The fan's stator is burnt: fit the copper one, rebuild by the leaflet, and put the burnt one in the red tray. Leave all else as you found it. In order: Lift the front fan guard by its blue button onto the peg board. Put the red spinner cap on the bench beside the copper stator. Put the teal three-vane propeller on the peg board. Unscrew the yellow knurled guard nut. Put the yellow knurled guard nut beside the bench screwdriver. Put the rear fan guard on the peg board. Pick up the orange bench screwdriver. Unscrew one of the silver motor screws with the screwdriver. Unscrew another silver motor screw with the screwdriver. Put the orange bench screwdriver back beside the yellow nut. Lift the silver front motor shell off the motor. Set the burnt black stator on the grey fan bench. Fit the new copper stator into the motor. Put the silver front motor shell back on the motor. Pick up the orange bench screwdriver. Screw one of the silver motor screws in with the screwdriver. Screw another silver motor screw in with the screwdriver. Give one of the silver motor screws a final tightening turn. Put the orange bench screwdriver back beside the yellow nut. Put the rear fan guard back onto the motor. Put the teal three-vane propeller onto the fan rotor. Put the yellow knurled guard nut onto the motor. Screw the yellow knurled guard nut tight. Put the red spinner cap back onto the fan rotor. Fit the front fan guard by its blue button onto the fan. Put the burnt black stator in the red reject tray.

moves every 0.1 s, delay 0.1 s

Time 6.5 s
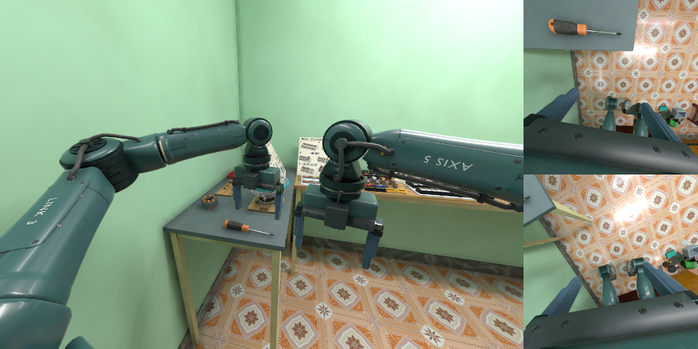C519 R533563315500600500591500458110e591519268 L497564353500600500591500459110e430521322 E525519

hold
R500498500 L500499500
R500494500e500494500 L500495500e500494500
R500489500e500488500 L500488500e500488500
R500484500e500483500 L500483500e500483500
R500480500e500481500 L500480500e500481500
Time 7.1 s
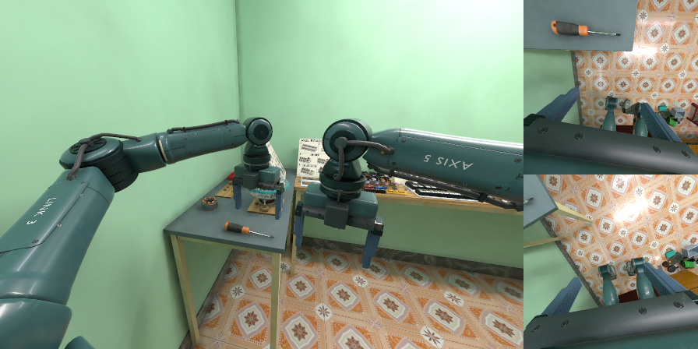C519 R533563315500600500591500458110e591520268 L497563353500600500591500459110e430522322 E525519

R500475500e499478500 L500476500e501478500
R500474500e499477500 L500474500e501477500
R500477500e500478500 L500476500e500478500
R500479500e500479500 L500479500e500479500
R500480500e500480500 L500480500e500480500
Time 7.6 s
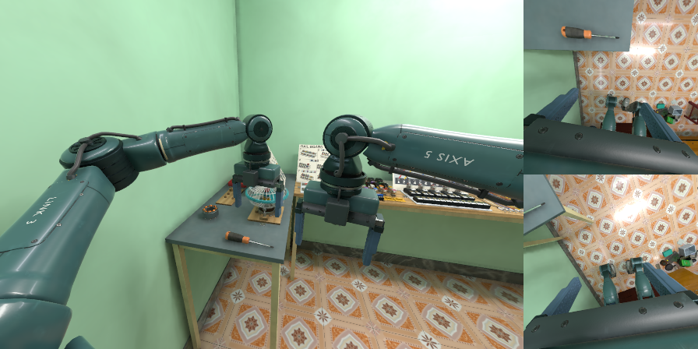C519 R533561315500600500591500458110e590520268 L497562353500600500591500459110e430522322 E525519

R500481500e500480500 L500481500e500480500
R500480500e500480500 L500481500e500480500
R500480500e500480500 L500480500e500480500
R500480500e500480500 L500480500e500480500
R500480500e500480500 L500480500e500480500
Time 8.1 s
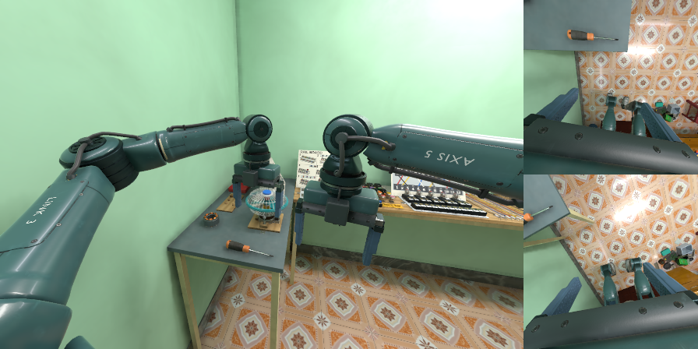C519 R533561315500600500591500458110e590520268 L497562353500600500591500459110e430522322 E525519

R500481500e500480500 L500481500e500480500
R500481500e500480500 L500480500e500480500
R500481500e500481500 L500481500e500481500
R500481500e500481500 L500481500e500481500
R500481500e500481500 L500481500e500481500
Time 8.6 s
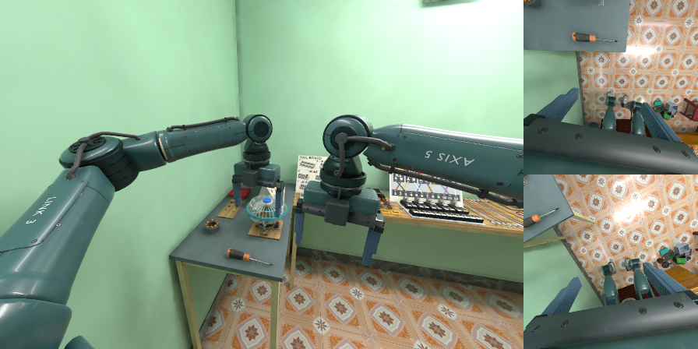C519 R533561315500600500591500458110e590518268 L497562353500600500591500459110e430520322 E525519

R500481500e500481500 L500481500e500481500
R500481500e500481500 L500482500e500481500
R500484500e501482500 L500484500e499482500
R500488500e501484501 L500488500e499484501
R500494500e501491501 L500494500e499491501
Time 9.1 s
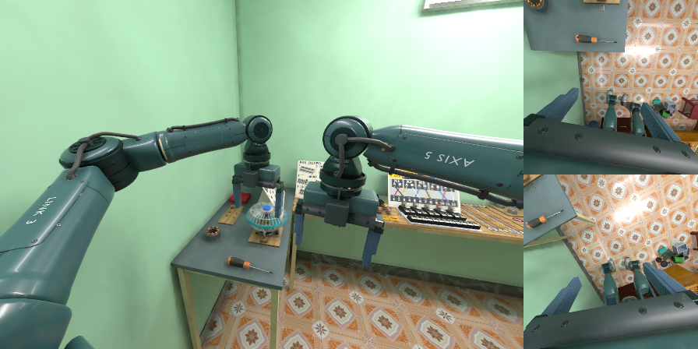C519 R533563315500600500591500458110e591519268 L497563353500600500591500459110e430521322 E525519

hold
hold
hold
hold
hold
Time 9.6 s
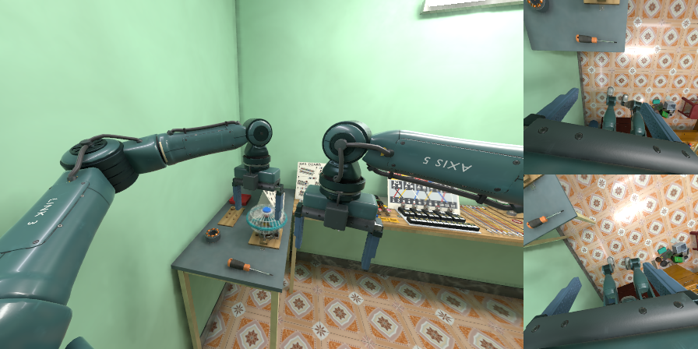C519 R533563315500600500591500458110e591519268 L497564353500600500591500459110e430521322 E525519

hold
B501498502
B503496505
B505495507
B507493509
B508491512
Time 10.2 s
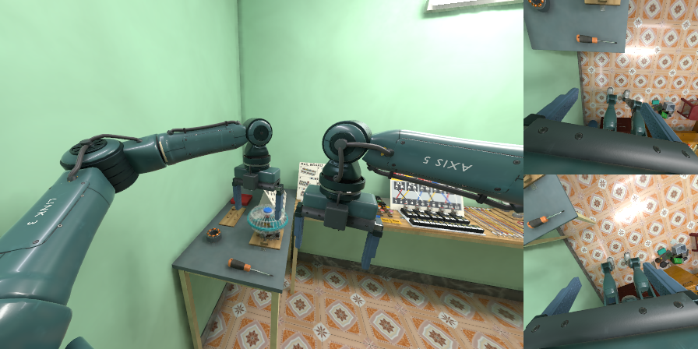C519 R533563315500600500591500458110e590519267 L497564353500600500591500459110e429521322 E525519

B509490515
B510488516
B512486518
B514485521
B516483523
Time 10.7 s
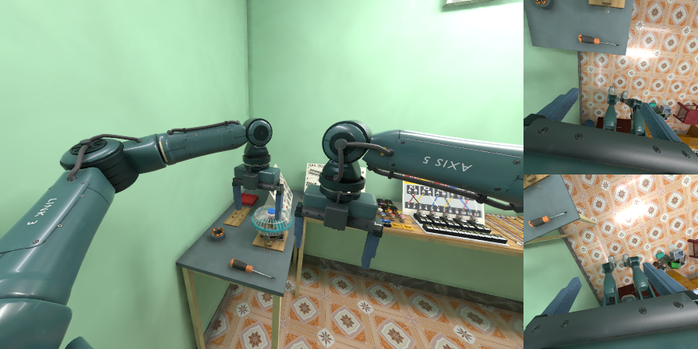C519 R533563315500600500591500458110e590519267 L497564353500600500591500459110e429521323 E525519

B517481525
B518480528
B519479529
B521477531
B522476533
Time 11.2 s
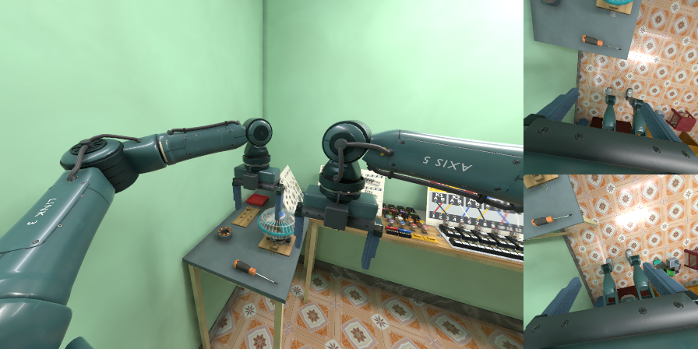C519 R533563315500600500591500458110e590519266 L497564353500600500591500459110e429521323 E525519

B524474536
B525473537
B526472539
B527471540
B528469542
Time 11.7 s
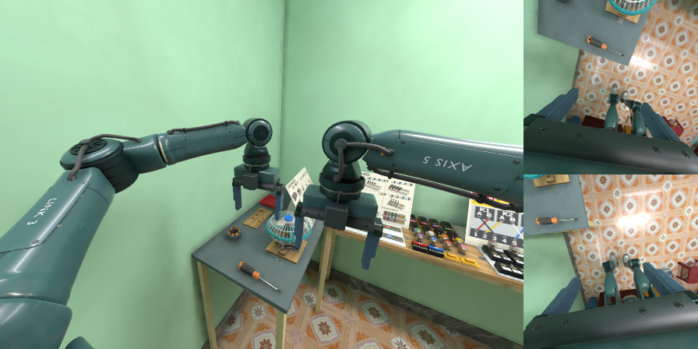C519 R533563315500600500591500458110e589519266 L497564353500600500591500459110e429521323 E525519

B529468543
B531468545
B531467546
B532466548
B533465549
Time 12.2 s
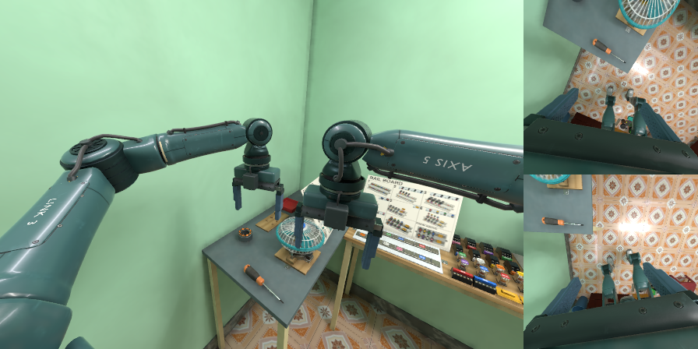C519 R533563315500600500591500458110e591519268 L497564353500600500591500459110e430521322 E525519

B534464549
B535463550
B535464551
B535463552
B536462553
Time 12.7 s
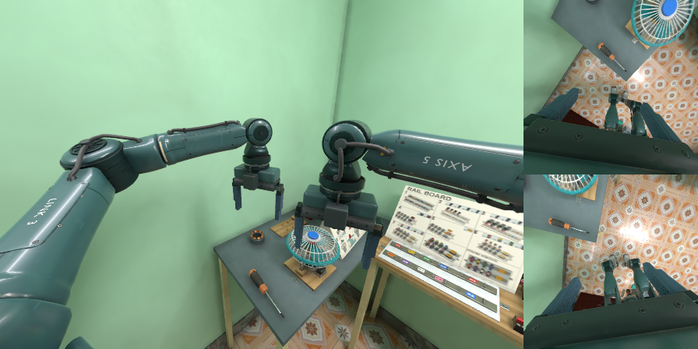C519 R533563315500600500591500458110e591519268 L497564353500600500591500459110e430521322 E525519

B535463552
B536463553
B537462554
B537461553
B537461554
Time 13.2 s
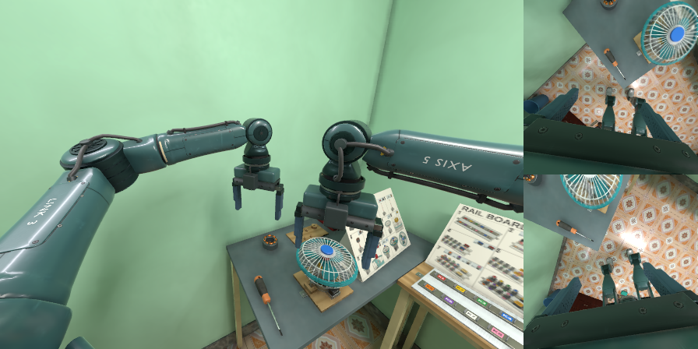C519 R533563315500600500591500458110e591519268 L497564353500600500591500459110e430521322 E525519

B536461554
B536462553
B536462553
B537462554
B536462552
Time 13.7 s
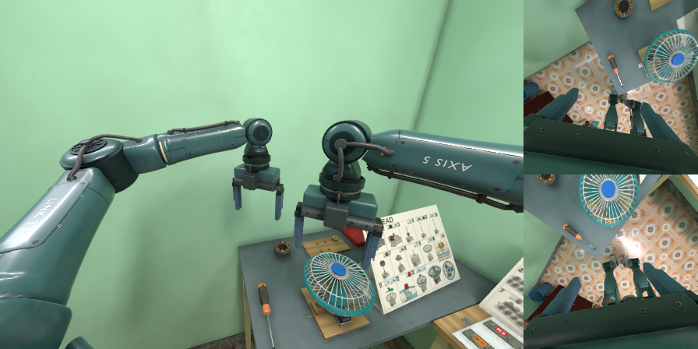C519 R533563315500600500591500458110e591519268 L497564353500600500591500459110e429521322 E525519

B535463551
B535463551
B534464551
B533464550
B533465549
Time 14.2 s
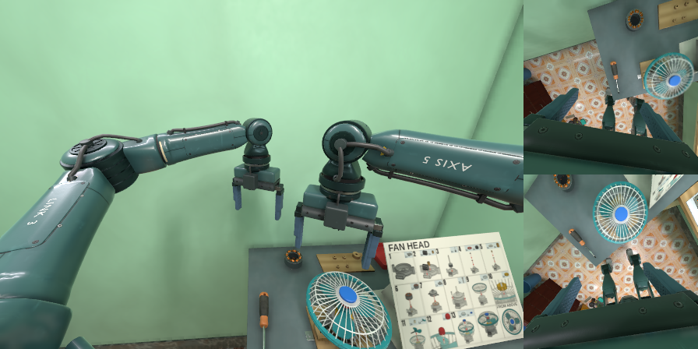C519 R533563315500600500591500458110e589519265 L497564353500600500591500459110e429521323 E525519

B532466547
B532467546
B530468544
B529469544
B528469542
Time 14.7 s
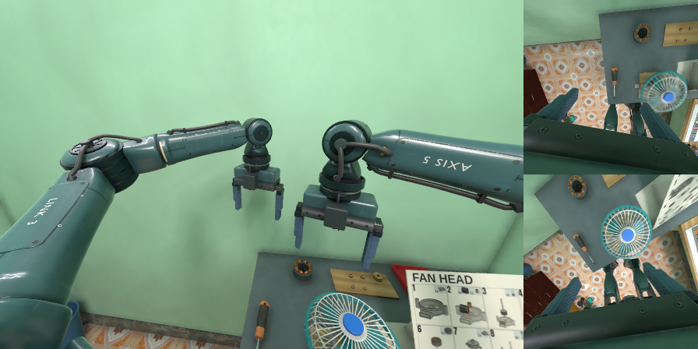C519 R533563315500600500591500458110e591519268 L497564353500600500591500459110e429521322 E525519

B527470540
B526472539
B525473538
B524474535
B523476533
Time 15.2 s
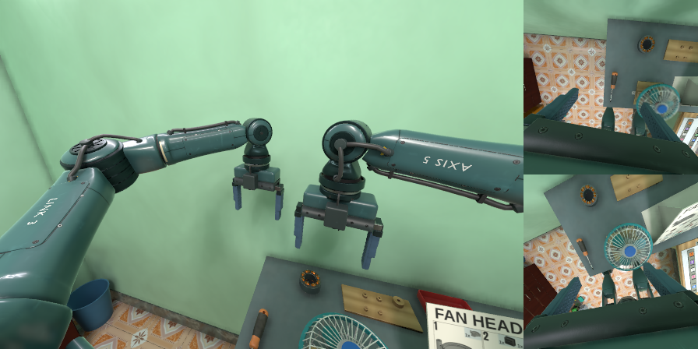C519 R533563315500600500591500458110e591519268 L497564353500600500591500459110e430521322 E525519

B521477532
B519478530
B518479528
B517482525
L500500500 B516483523
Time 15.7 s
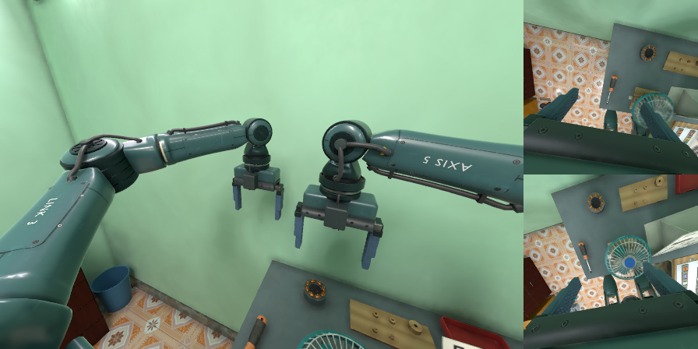C519 R533563315500600500591500458110e590519267 L497564353500600500591500459110e429521323 E525519

B514484521
B512486519
B511488517
B509490514
B508491512
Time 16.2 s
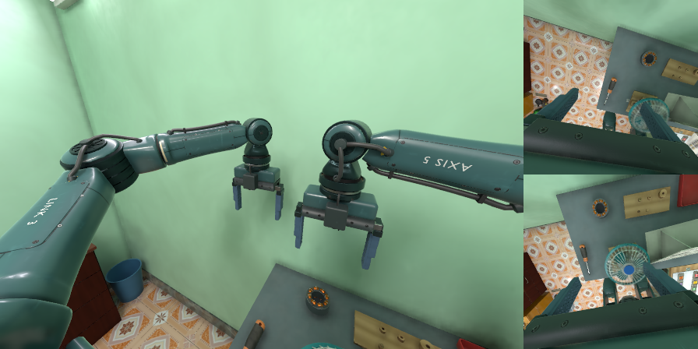C519 R533563315500600500591500458110e591519268 L497564353500600500591500459110e430521322 E525519

B506493509
B505495507
B503496505
hold
hold
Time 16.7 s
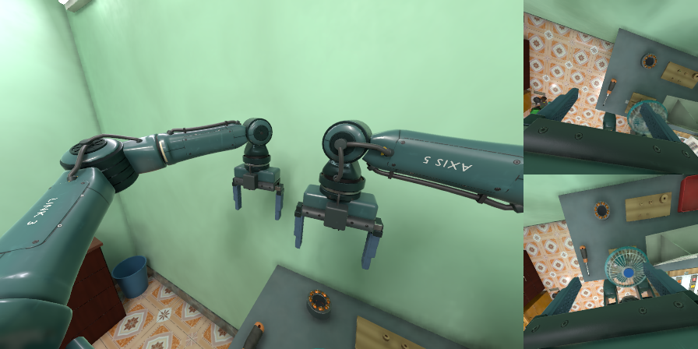C519 R533563315500600500591500458110e591519268 L497564353500600499591500459110e430521322 E525519

hold
hold
hold
hold
hold
E490509
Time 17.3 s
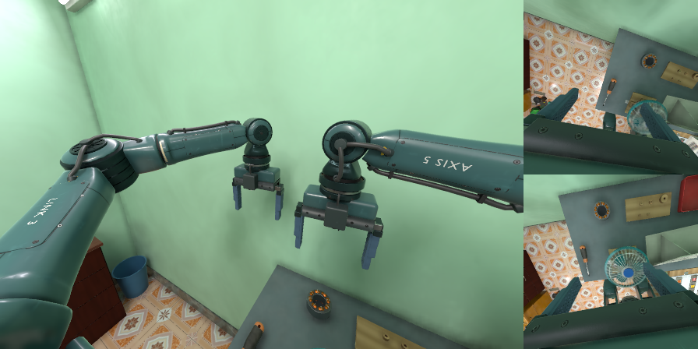C519 R533563315500600500591500458110e591519268 L497564353500600500591500459110e430521322 E525519

E464531
E431560
E405584
E396592
E408581
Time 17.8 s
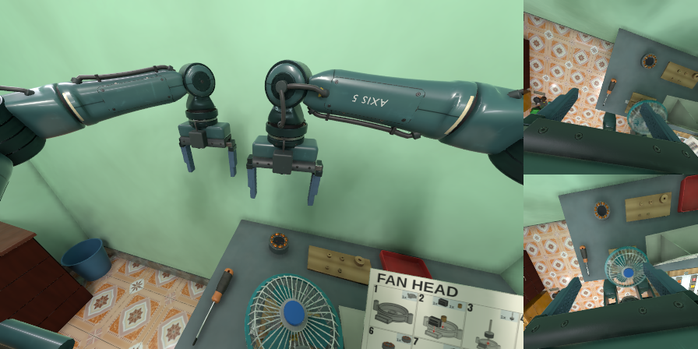C537 R499555322500600499600500493110e570511299 L452556345500600500600500493110e400513293 E505537

E437554
hold
hold
hold
hold
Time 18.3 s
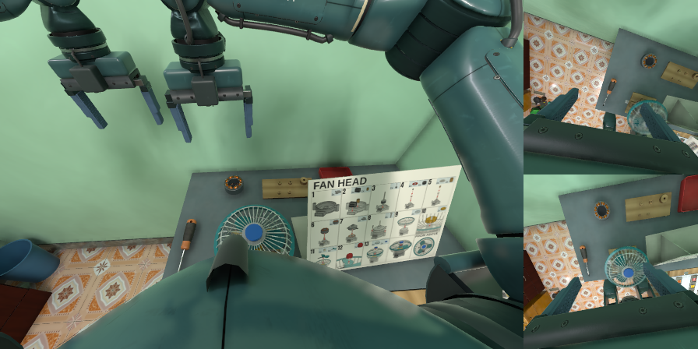C548 R478551322500600499599500515110e552507314 L427552334500600500599500515110e388509272 E492548

hold
hold
R504511493500500500460
R508522486500501500460
R512530481500502500460
R514535478500502500460
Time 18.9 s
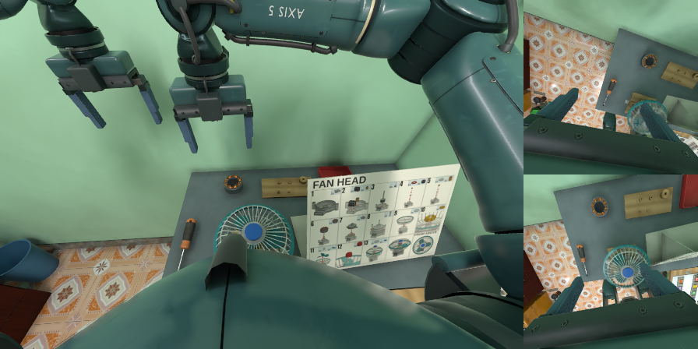C548 R480557318500600500599500514096e555509315 L427552334500600500599500515110e387509272 E492548

R514537476
R514537476500502500500
R514537477
R514537476500502500500e508511502
R514536476
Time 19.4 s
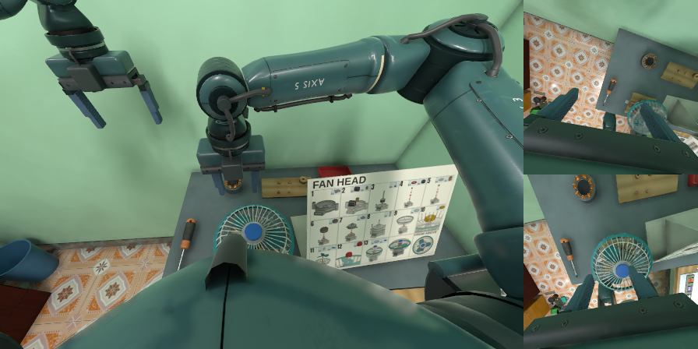C548 R489580304500600500600500510060e563518317 L427552334500600500599500515110e387509272 E492548

R514535477499502500500
R512532479
R510525484500501500500
R506513491
hold
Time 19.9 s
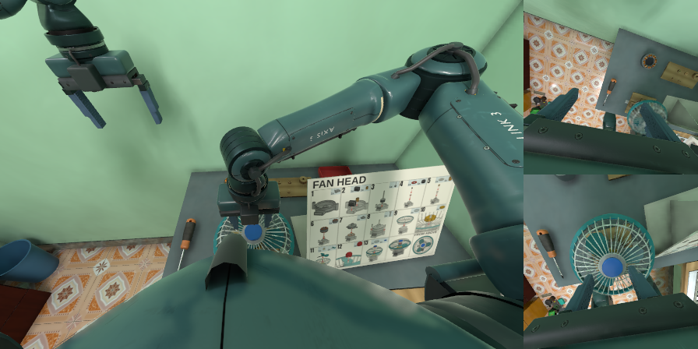C548 R495594294500600500600500508060e565524318 L427551334500600500599500515110e387509272 E492548

hold
R500500500
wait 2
R500510501
R501520501
R501520501
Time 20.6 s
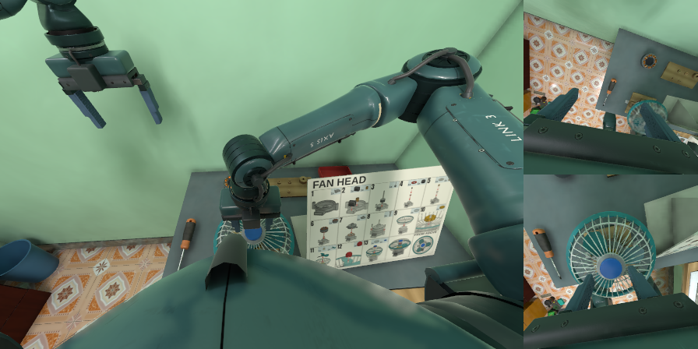C548 R495599294500600500600500508060e564527319 L427551334500600500599500515110e387509272 E492548

R500515501
R500509500
hold
hold
hold
R500499500500500500460
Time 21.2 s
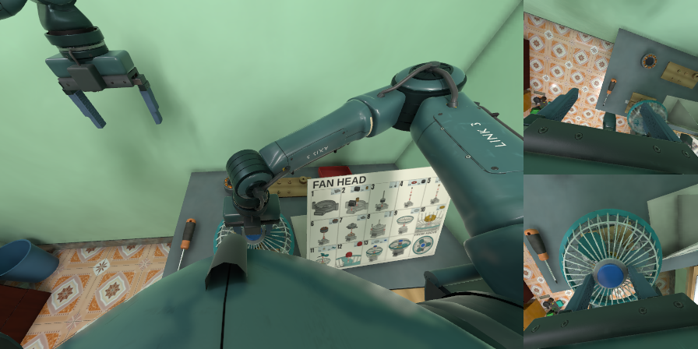C548 R495604294500600500600500508060e564530319 L427551334500600500599500515110e387509272 E492548

R500500500500500500460
R500500500500500500460
R500500500500500500460
R500500500500500500490
R500500500500500500490
R500499500500500500490
R500497500
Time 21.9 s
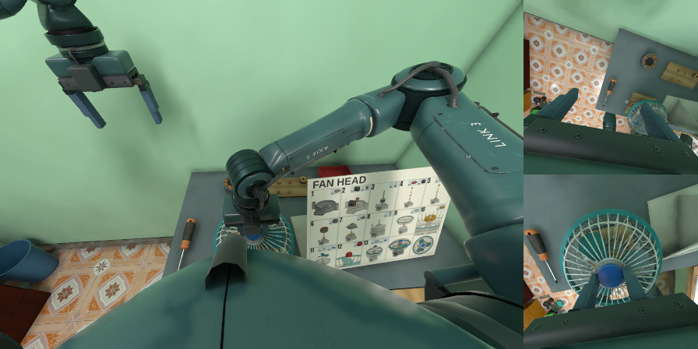C548 R495603294500600500600500508042e564530319 L427551334500600500599500515110e387509272 E492548

R500495500
R500495500
R500496500
hold
hold
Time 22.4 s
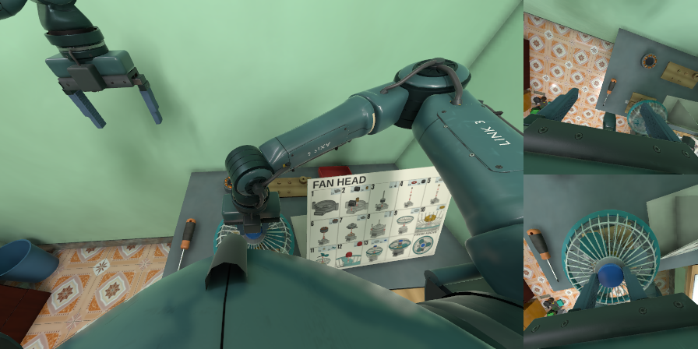C548 R495601294500600500600500508042e564529319 L427551334500600500599500515110e387509272 E492548

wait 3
R500501500
R500503500
R500504500
R500505500
R500505500
R500505500
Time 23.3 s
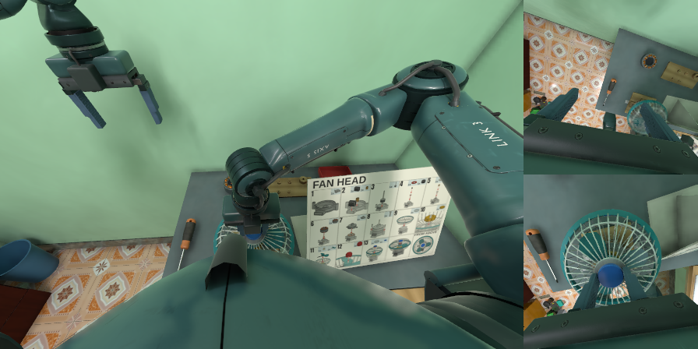C548 R495603294500600500600500508042e564530319 L427551334500600500599500515110e387509272 E492548

R500506500
R500507500
R500508500
R500500500
hold
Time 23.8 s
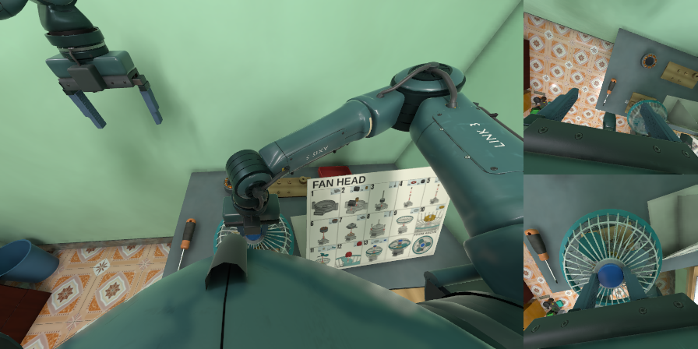C548 R495603295500600500600500508042e564530319 L427552334500600500599500515110e387509272 E492548

hold
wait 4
R500499500
R500497500
R500496500
R500494500
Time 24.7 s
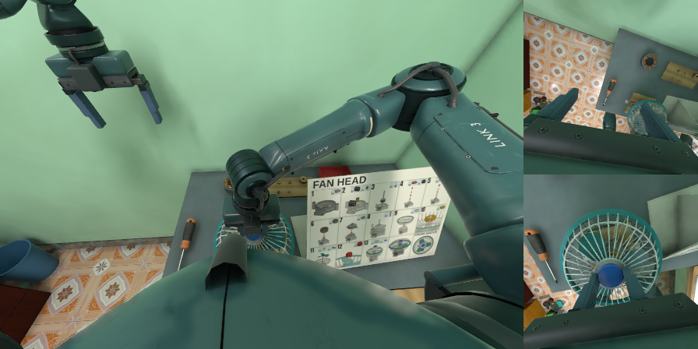C548 R495603294500600500600500508042e564530319 L427551334500600500599500515110e388509271 E492548

R500492500
R500494500
R500494501
R500493500
hold
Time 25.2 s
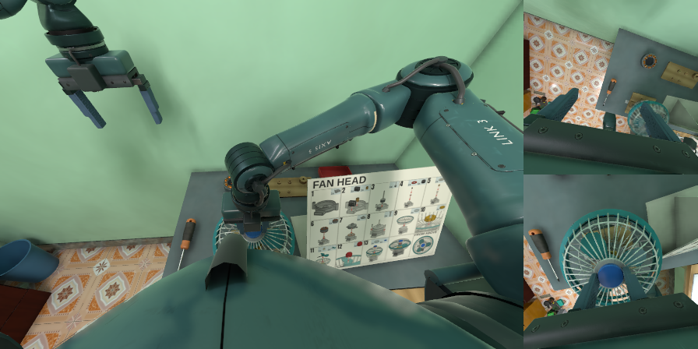C548 R495599294500600500600500508042e565528319 L427551334500600500599500515110e387509272 E492548

R500498500
hold
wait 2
R500482501 L511508493500499500460
R500466505 L522517487500498500460
R500468520 L530523482500498500460
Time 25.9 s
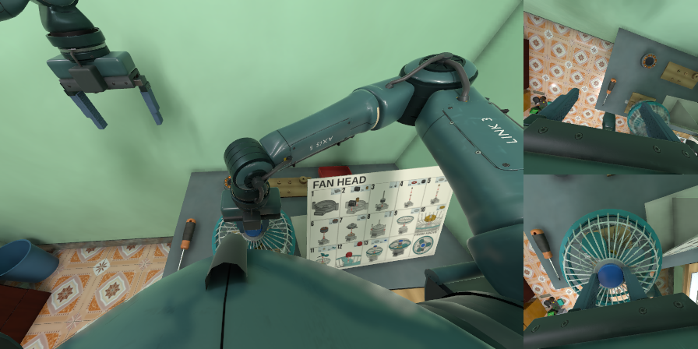C548 R495593295500600500600500508042e566523318 L430554332500600500599500516099e387510272 E492548

R501481538 L534526480500498500460
R501496549 L537528479500497500460
R502509552 L537528478500497500467e507501509
R505515553 L537528477500497499500
R509516552 L536527478500497499500
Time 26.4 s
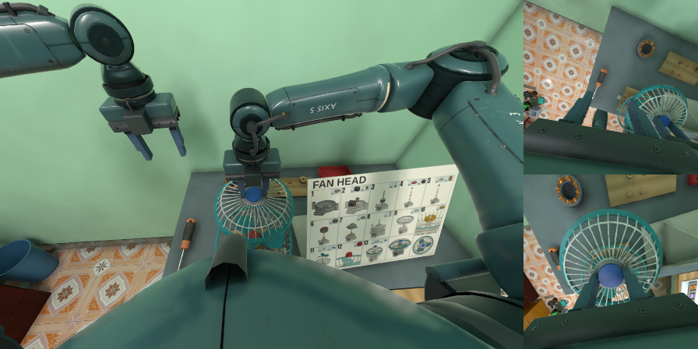C548 R495588315500600499600500508042e570524318 L447567322500600500598500521059e389512275 E492548

R515517550 L536528479500498500500
R521516547 L536528479500498500500
R528516545 L537527478500497499500
R534516541501500499500e515506497 L537527478500497499500e526505520
R538515536e516505496 L536527479500497500500e529504520
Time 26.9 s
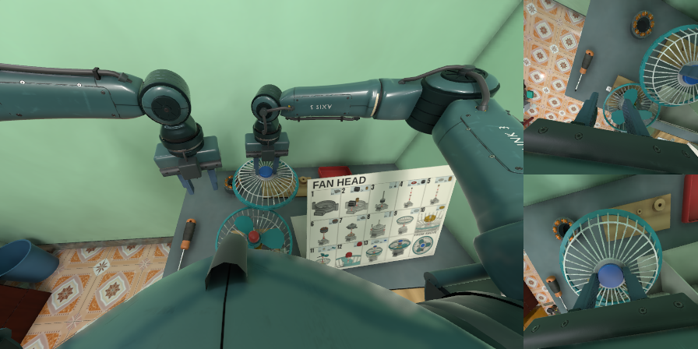C548 R507598344499600499600501508042e577532317 L470584309500600500596500527044e402515287 E492548

R539515534e517507495 L536528478500497500500e532508521
R538521530 L536527479500498499500e533511520
R533528526 L534526479500498499500e536513518
R522540517 L531523481500497500500e533512515
R511547509 L525519485e528511511
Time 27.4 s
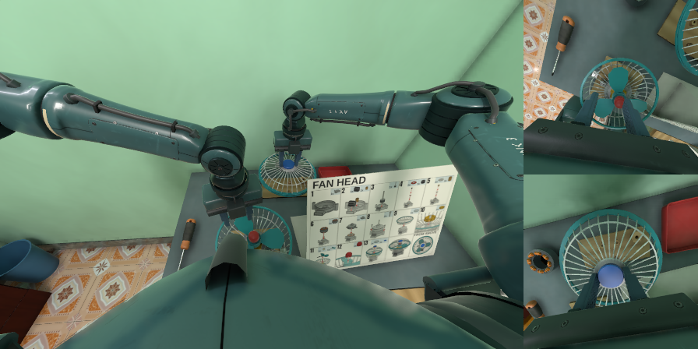C548 R524609360500600500600500508042e583536315 L488598299500600500595500531044e417519296 E492548

R503544503 L514511492e515507506
R499535500 Le504503502
R499524499 L500500499
R500514499
R500506500
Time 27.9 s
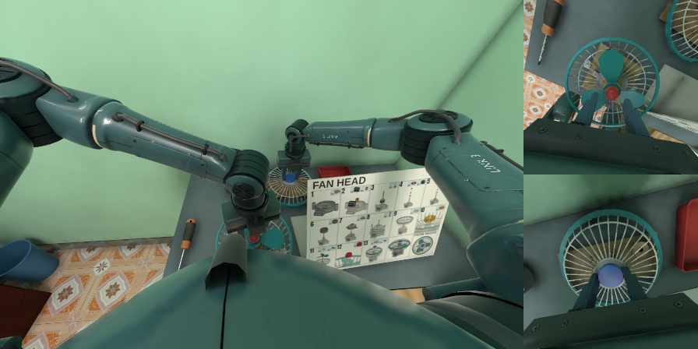C548 R527631362500600500600500507042e579548315 L495604294499600500595500533044e425523299 E492548

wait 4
R500500500500500500500
hold
hold
hold
R500500500500500500514
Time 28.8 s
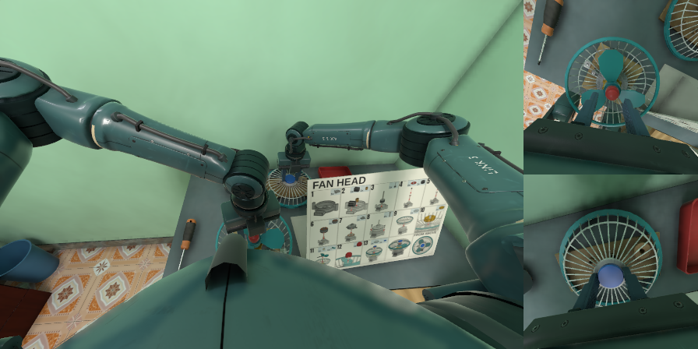C548 R527631362499600500600501507042e579548315 L495603294500600500595500532044e425523299 E492548

hold
hold
hold
R500498500 L500504501
R500492500500500499500 L501512502
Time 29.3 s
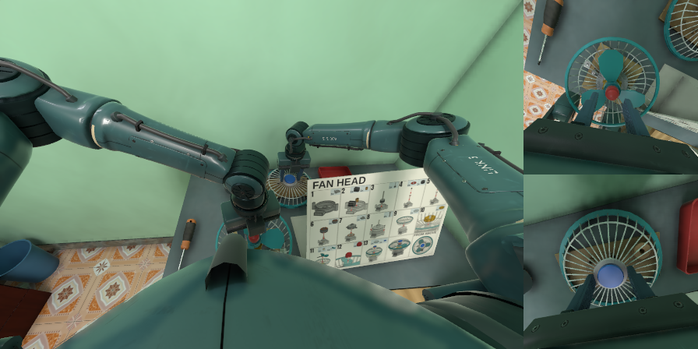C548 R527631362499600500600501507056e580548315 L495604294500600500595500533044e425523299 E492548

R499484500 L501518503
R500479500 L501518502
R500480500 L500514500
R500489499 L500507499500499499500
R500497500 L500502500
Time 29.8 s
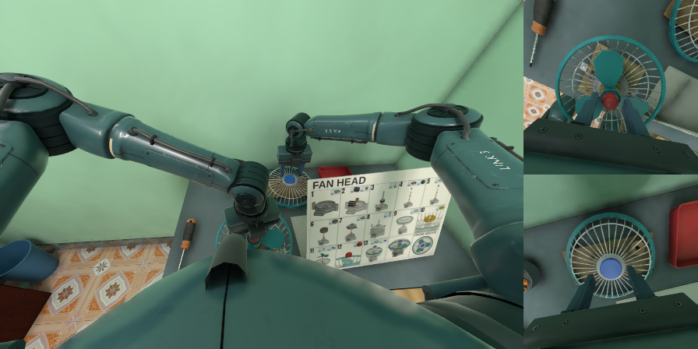C548 R527623362500600501600500507056e581543315 L495612295500600500595500533044e426528300 E492548

R500500500 L500500501500500500500
hold
R500500500500500500496 L500499500500500500460
L500500499500500500460
L500500500500500500461
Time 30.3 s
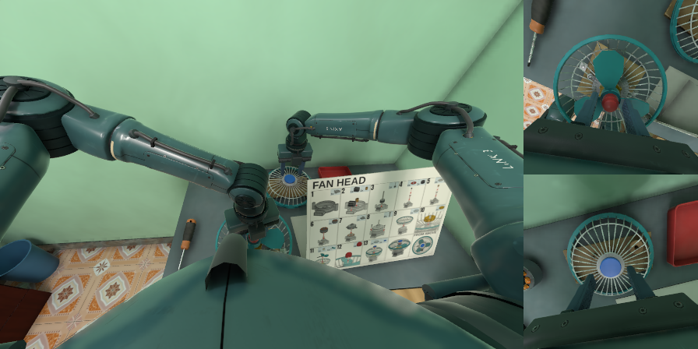C548 R527622362500600500600500507054e581543315 L495612295500600500594500533039e426528300 E492548

L500500500
hold
hold
L500498500
L500493500
L499485501500499500500
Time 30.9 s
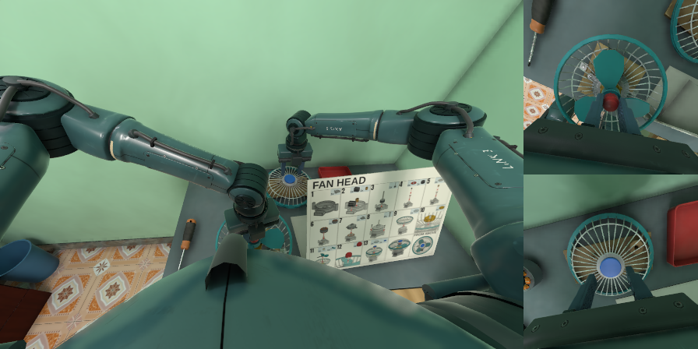C548 R527622362500600500600500507052e581543315 L495611295500600500594500533026e426528300 E492548

L499475503500497500500
L494476509500493500500
L485486523500486500500e485491494
R499494500 L478499536500481500500e482498494
R499479500 L476510540500479500500e483506495
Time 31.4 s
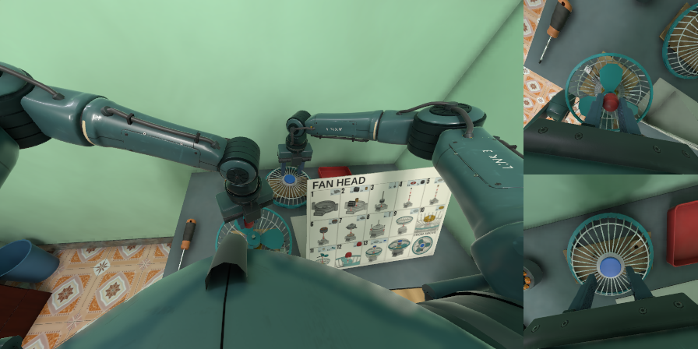C548 R527622362500600500600500507052e581543315 L489603305500600500586500551026e418523298 E492548

R498467495 L475517540500478500500e485511496
R493462484 L475519541500478500500e488513497
R486468472 L476520541500478500500e491514498
R480483461 L476522539501479500500e495513499
R477495454 L478527535501478500500
